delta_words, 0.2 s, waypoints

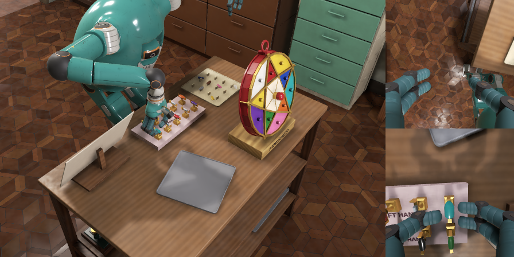R -114 1028 1084, 0 100 -1, -64 -1 -77, 22, tips 0 -20 129, 12 19 130, -12 19 130. L 211 879 1765, 0 100 -1, -48 -1 -88, 60, tips 0 39 145, 12 -38 146, -12 -38 146. Base. Camera 1090, 1 68 73, 100 -2 0

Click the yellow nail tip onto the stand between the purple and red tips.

R right 2 up 6 away 2 tipaway 0 open 27t500485503i500517506m500517506 L down 1 near 1 tipaway 0 open 1t500501500i500500500m500499500 B500500500
